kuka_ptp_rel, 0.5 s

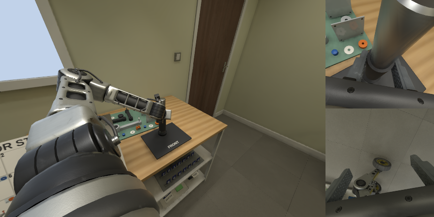R joints 91 135 -123 122 -109 64 -128, 100 -500 791, 0 0 -100, -87 -50 0, 110. L joints 13 99 -37 124 28 -66 -77, 400 518 928, 52 56 -64, 73 -68 0, 44. Torso joints 394. Base. Head 55 30. Camera 92 74 1292, 50 71 -50, 82 -57 0

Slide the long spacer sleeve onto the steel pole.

L: PTP_REL {A1 -1.34, A2 -3.10, A3 -0.98, A4 -1.56, A5 -3.59, A6 -0.12, A7 0.89}
L: GRIP(34.0)
